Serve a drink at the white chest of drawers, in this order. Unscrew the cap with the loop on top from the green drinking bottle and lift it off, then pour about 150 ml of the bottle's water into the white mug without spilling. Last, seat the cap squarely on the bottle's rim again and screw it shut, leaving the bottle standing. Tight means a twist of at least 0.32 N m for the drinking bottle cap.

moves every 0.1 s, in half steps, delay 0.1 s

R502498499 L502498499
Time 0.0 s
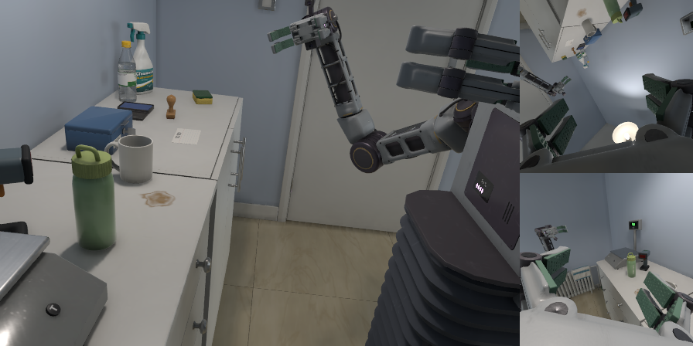C525 R523534514461507408418542538112e596613545 L544518355436507576424484437112e589612297

R494504489501500502500
R479516475503500503500
R461530458506502504500
R445544442506504506500
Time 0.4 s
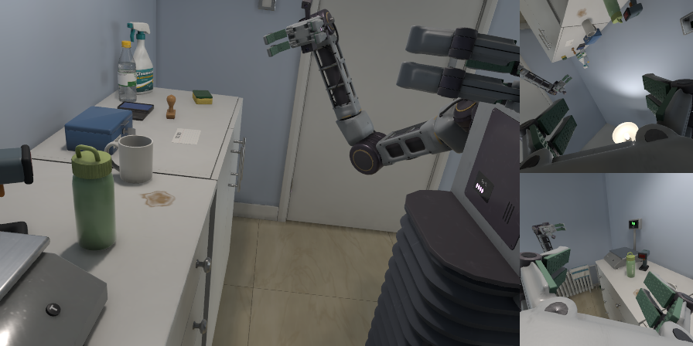C525 R520536512461508408417540539112e596614544 L544518355436507576424484437112e589612297

R438552432507504508500
R435552429509502510500e483522466
R437552430509502508500e480518464
R435552431507504508500
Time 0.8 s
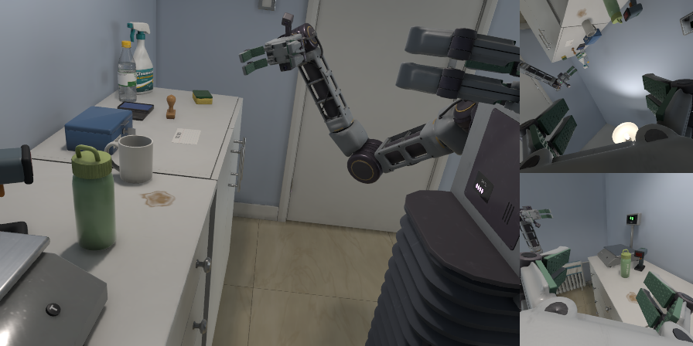C525 R505549496459511410415532542112e593618538 L544518355436507576424484437112e589612297

R435554431507504508500
R436554433509504508500
R438554432509504510500
R438554432508504510500e478512459
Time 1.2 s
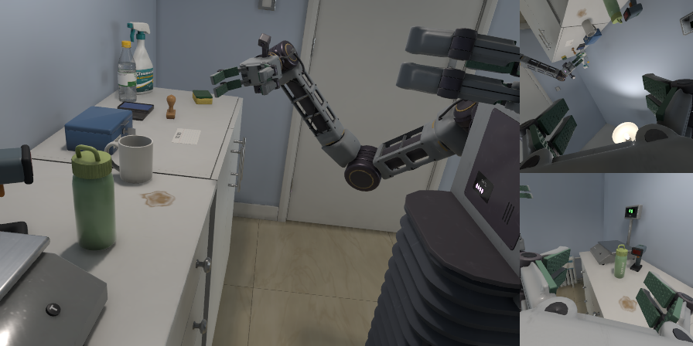C525 R492560482457514411415526545112e589621531 L544518354436507576424485437112e589612297

R435554431507504508500e475510456
R435552431509506508500e476506457
R438554432509506508500
R438554432507504508500
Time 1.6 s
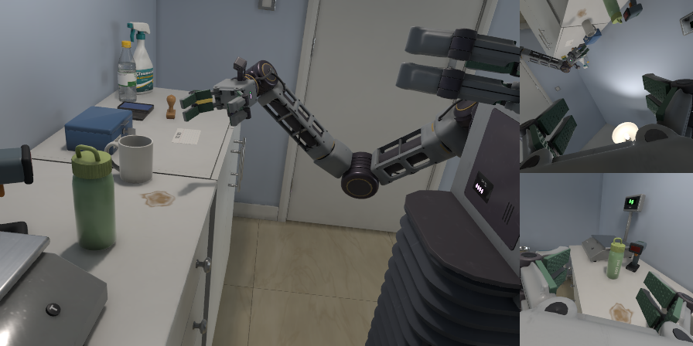C525 R478572467454516413414517549112e584623522 L544518354436507576424485437112e589612297

R437556434508504510500
R438556432509504510500
R440556433509504508500
R440558433509506508500e472494446
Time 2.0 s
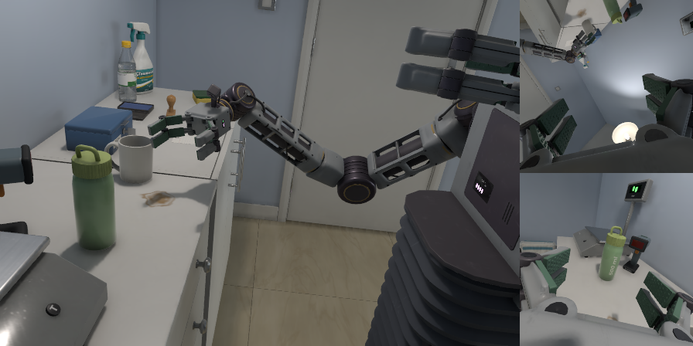C525 R462587449451519415414507551112e579623513 L544518354436507576424485437112e589612297

R443556436507506508500
R450550443506504506500
R462542455
R476528472501502502500
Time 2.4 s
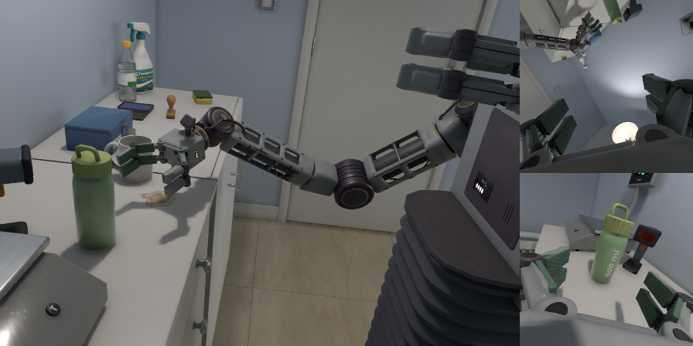C525 R450599435448521417415500553112e574621503 L544518354436507576424485437112e589612298

R489514487
hold
R503496501
hold
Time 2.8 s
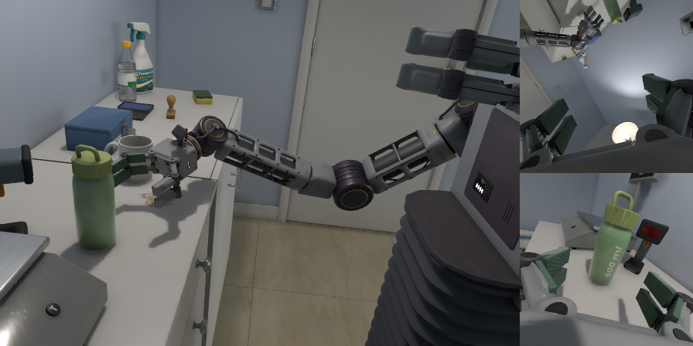C525 R448602432447521417416500554112e572620499 L544518354436507576424485437112e589612298

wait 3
R503494503
R504494505
hold
hold
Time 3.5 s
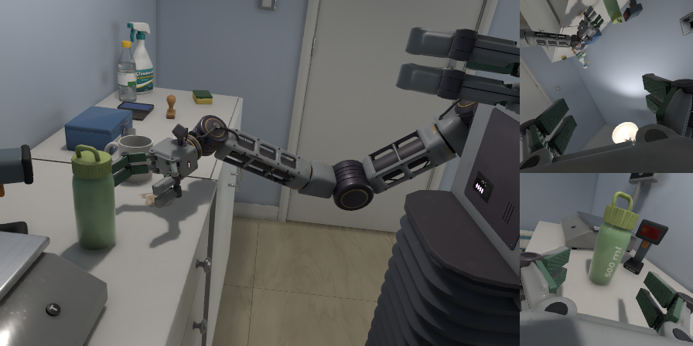C525 R448602432447521418416500554112e572620499 L544518354436507576424485437112e589612298

R503496501
R502496499500500500488
R494502487
R482510472
R476514459
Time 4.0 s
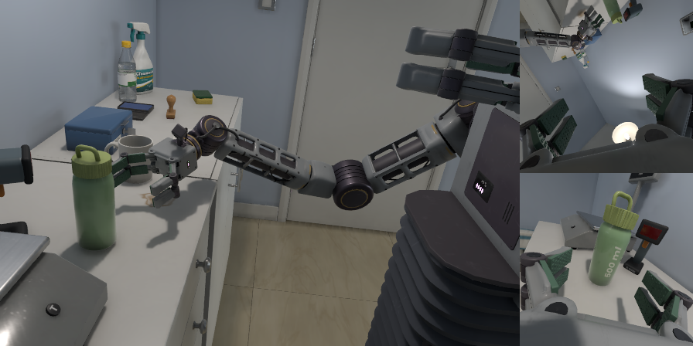C525 R447603431447521418416500554102e572620499 L544518354436507576424485437112e589612298

R472516454
R470514453
R471512455
R474510458
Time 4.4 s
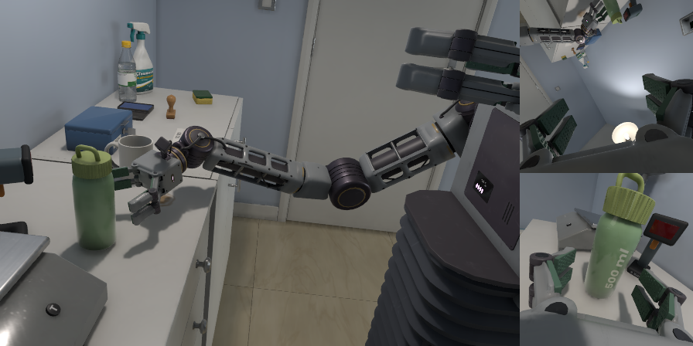C525 R441607421448521417415500553100e567615491 L544518354436507576424485437112e589612298

R477508463
R486504475
R491500486
R496498495
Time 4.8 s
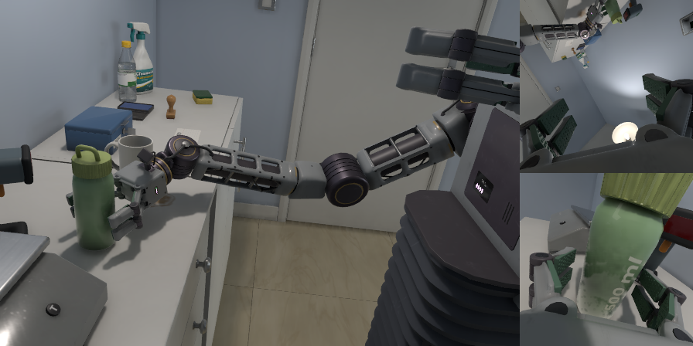C525 R435609413448521417415500553100e562610485 L544518354436507576424485437112e589612297

hold
hold
R503496503500500500460
R503496501500500500460
R503496501500500500460
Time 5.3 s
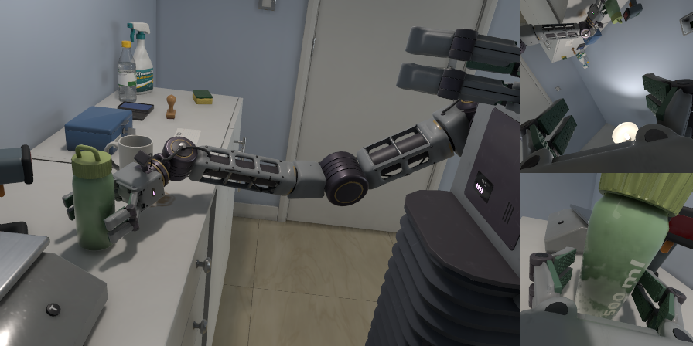C525 R434609412448521417416500554100e562609484 L544518354436507576424485437112e589612297

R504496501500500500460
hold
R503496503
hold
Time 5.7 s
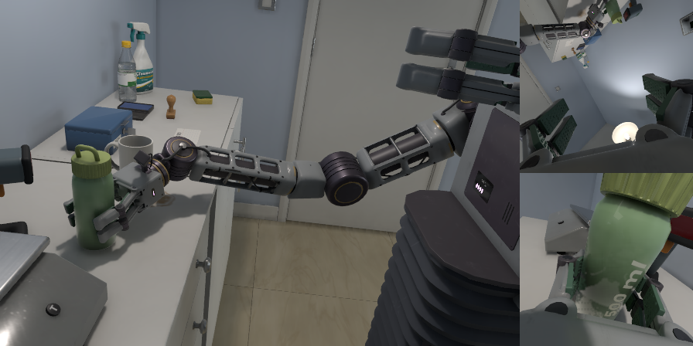C525 R434609412448521417416500554066e562609484 L544518354436507576424485437112e589612297

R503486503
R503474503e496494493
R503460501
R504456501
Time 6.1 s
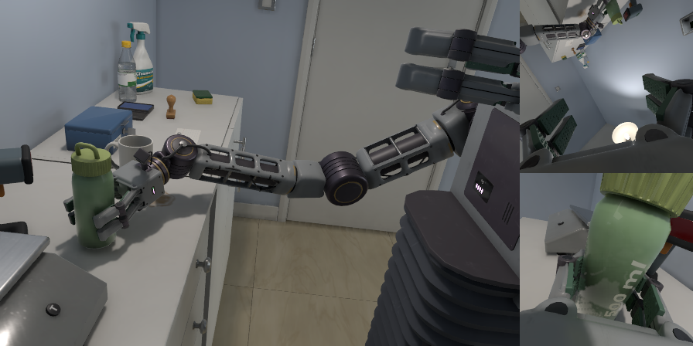C525 R434608412448521418416500554067e562609484 L544518354436507576424485437112e589612297

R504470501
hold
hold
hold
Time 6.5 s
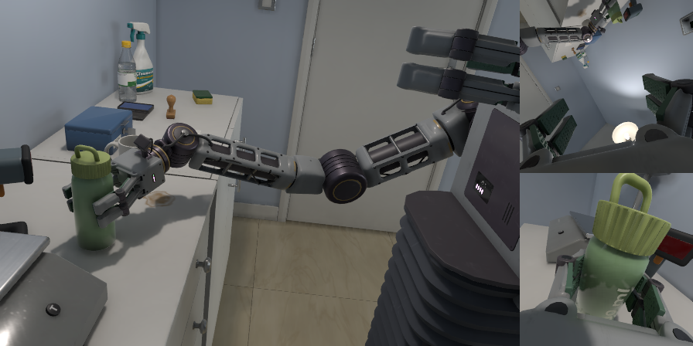C525 R434602412448521418416500554068e561608484 L544518354436507576424485437112e589612297

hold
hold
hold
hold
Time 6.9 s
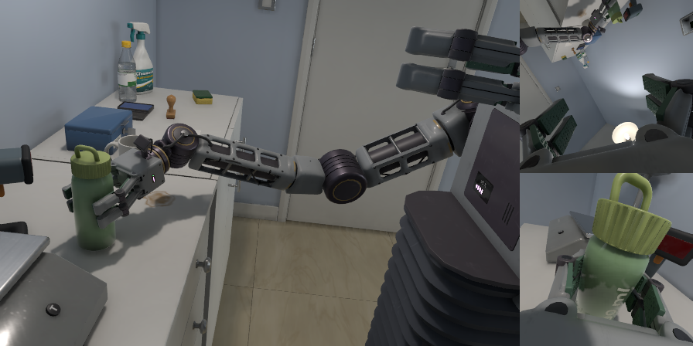C525 R434602412448521417416500554068e561608484 L544518354436507576424485437112e589612297

hold
R503496503500500500518
hold
hold
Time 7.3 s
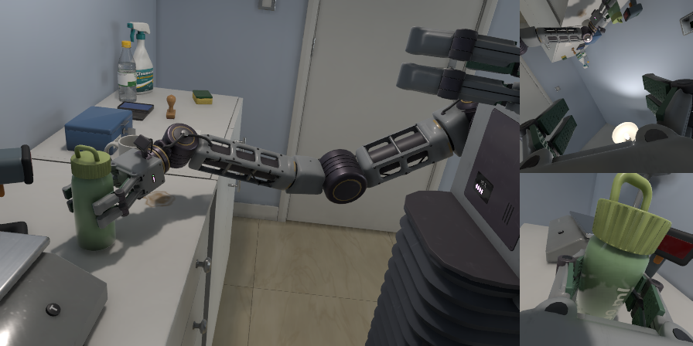C525 R434602412448521417416500554066e561608484 L544518354436507576424485437112e589612297

hold
hold
hold
R503500501
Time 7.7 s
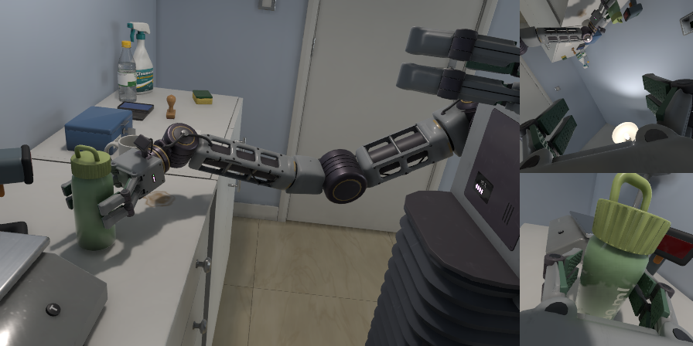C525 R434602412448521417416500554085e561608484 L544518354436507576424485437112e589612297

R503510501
R503518501
R503524501
R503524501
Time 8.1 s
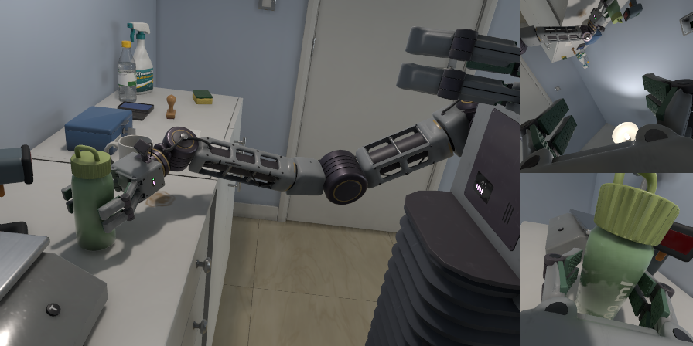C525 R434604412448521418416500554085e561608484 L544518354436507576424485437112e589612297

R503520503
R503510503
hold
hold
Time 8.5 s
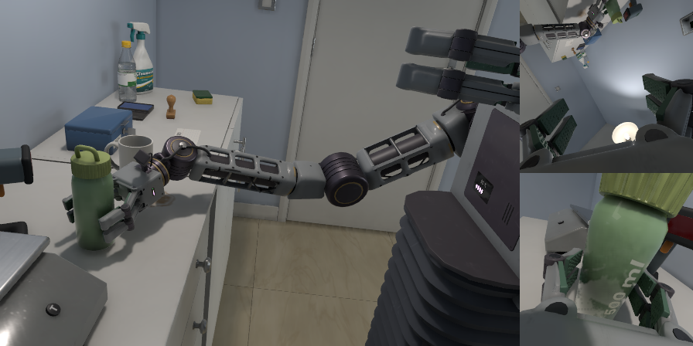C525 R434609412448521417416500554085e562609483 L544518354436507576424485437112e589612297

hold
hold
R503496501500500500468
hold
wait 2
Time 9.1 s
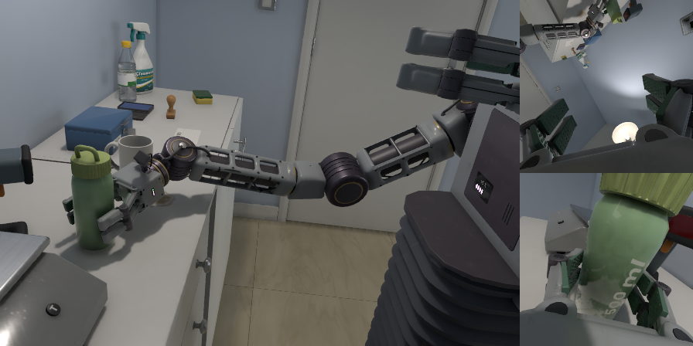C525 R434609412448521418416500554080e562609483 L544518354436507576424485437112e589612297

hold
hold
R503494503
R503486503
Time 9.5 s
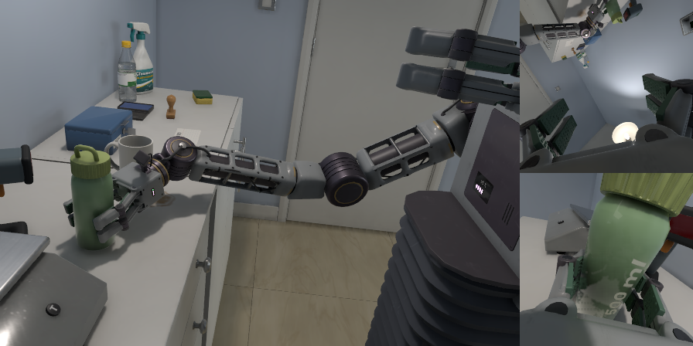C525 R434609412448521417416500554066e562609483 L544518354436507576424485437112e589612297

R503474501
R504458501 L505496503
R505454503
R503468503
